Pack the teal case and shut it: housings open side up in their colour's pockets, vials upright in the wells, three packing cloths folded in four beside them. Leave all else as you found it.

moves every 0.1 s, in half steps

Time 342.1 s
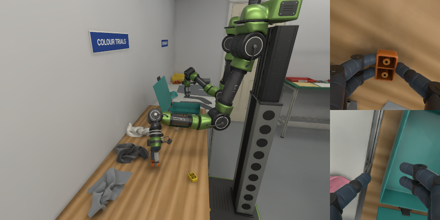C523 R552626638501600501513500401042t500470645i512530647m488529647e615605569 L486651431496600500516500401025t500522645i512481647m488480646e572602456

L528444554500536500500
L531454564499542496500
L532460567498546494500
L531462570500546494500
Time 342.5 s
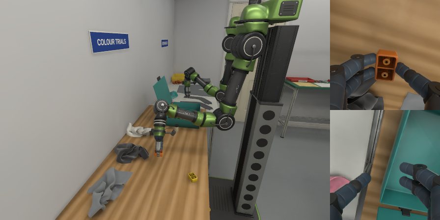C523 R552626638501600501513500401042t500470645i512530647m488529647e615605569 L491641441496600500491500400025t500522645i512481647m488480646e579604458

L534466573500546494500
L534470580500546494500
L537478591501546496500
L537484602501546497500
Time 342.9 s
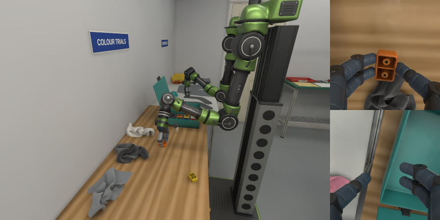C523 R552626638501600501513501401042t500470645i512530647m488529647e615605569 L496636455500600500464500407025t500522645i512481647m488480646e585605460

L538488607502546499500
L537490610502546499500
L540490611502546499500
L540492611502546499500
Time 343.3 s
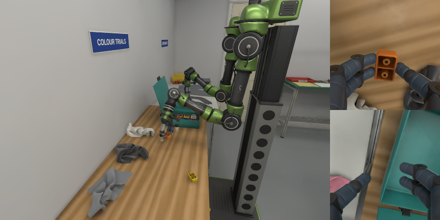C523 R552626638501600501513500401042t500470645i512530647m488529647e615605569 L502634471500600500443500418025t500522645i512481647m488480646e590605460

L540492611502546499500
L540492611502546499500
L540490611503546501500
L540490611502546499500
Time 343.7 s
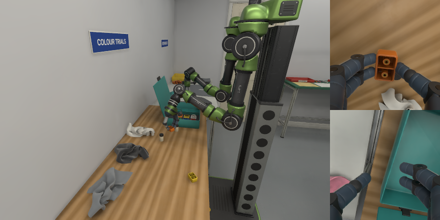C523 R552626638501600501513500401042t500470645i512530647m488529647e615605569 L509633493500600500421500439025t500522645i512481647m488480646e592605460

L540490611502546499500
L538492612502546499500
L536494612502546499500
L535494615502542499500
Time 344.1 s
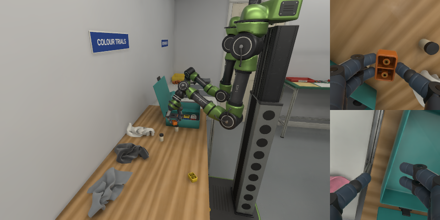C523 R552626638501600501513500401042t500470645i512530647m488529647e615605569 L516631512500600500407500463025t500522645i512481647m488480646e590605462

L534496619502538499500
L533500624502536499500
L532502626502536499500
L530502627502534499500
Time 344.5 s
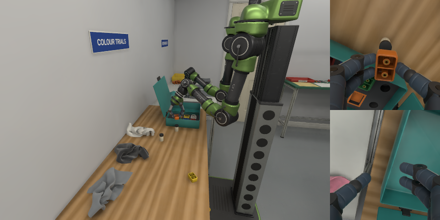C523 R552626638501600501513500401042t500470645i512530647m488529647e615605569 L521631533500600499401500485025t500522645i512481647m488480646e586604470

L529500625502534499500
L529500625502532499500
L531500624502534499500
L531504622502534499500
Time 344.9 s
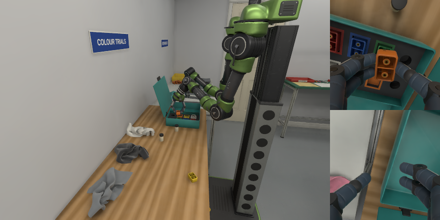C523 R552626638501600501513500401042t500470645i512530647m488529647e615605569 L526632555500600499400500505025t500522645i512481647m488480646e582601482

L528518615502532499500
L523532600503526501500
L517548566503518501500
L510554530
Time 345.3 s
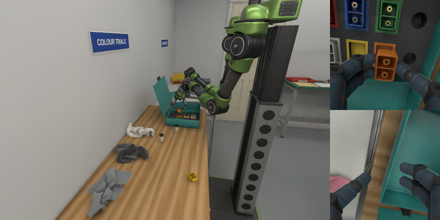C523 R552626638501600500513500401042t500470645i512530647m488529647e615605569 L531636574500600499402500521025t500522645i512481647m488480646e580598492

L504542505
hold
hold
hold
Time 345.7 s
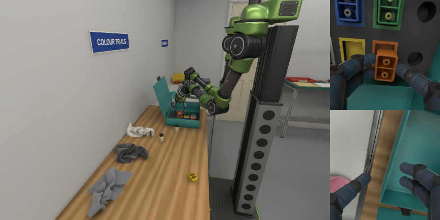C523 R552626638500600501513500401042t500470645i512530647m488529647e615605569 L531642575500600500403500522025t500522645i512481647m488480646e581598491

hold
hold
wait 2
L501498496
hold
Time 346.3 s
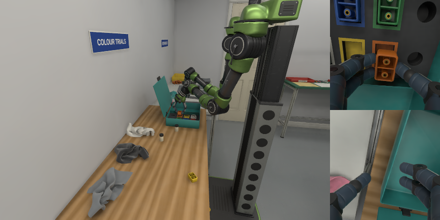C523 R552626638500600500513500401042t500470645i512530647m488529647e615605569 L531642574500600500403500522025t500522645i512481647m488480646e581598491

hold
hold
L501502497500498500500
L503504497
L505510494500496500500
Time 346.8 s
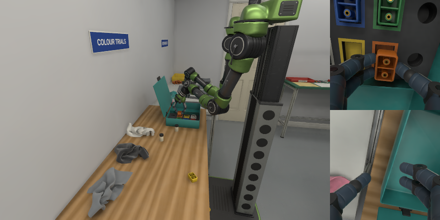C523 R552626638500600500513500401042t500470645i512530647m488529647e615605569 L531642574500600500402500522025t500522645i512481647m488480646e581598491

L505512494500496500500
L505516494
L503516497
L503516497t500488496m500510496
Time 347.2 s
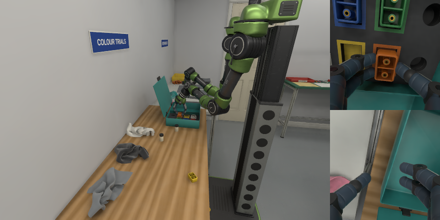C523 R552626638500600500513500401042t500470645i512530647m488529647e615605569 L531645574500600500402500520025t500522645i512481647m488480646e581598491

L501514497
L501512497
L501510497
hold
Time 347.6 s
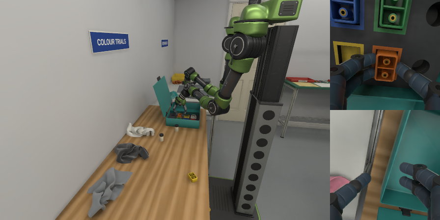C523 R552626638500600500513500401042t500470645i512530647m488529647e615605569 L531647574500600500402500520025t500522645i512481646m488480646e581598490

hold
Lt500491498i500508498m500507498
Lt500497499i500503499m500503499
Lt500501500i500499500m500499500
Lt500502500i500498500m500498500
Lt500503500i500496500m500497500
